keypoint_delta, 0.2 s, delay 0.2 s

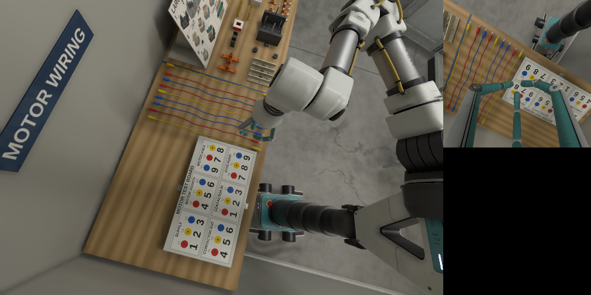R 172 606 209, 0 100 1, -28 1 -96, 20, tips 0 -16 200, 14 8 200, -14 8 200. Base. Camera 847, 11 96 24, 99 -12 0

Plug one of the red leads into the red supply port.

R502550495545487532519504547t500500500i500500500m500500500
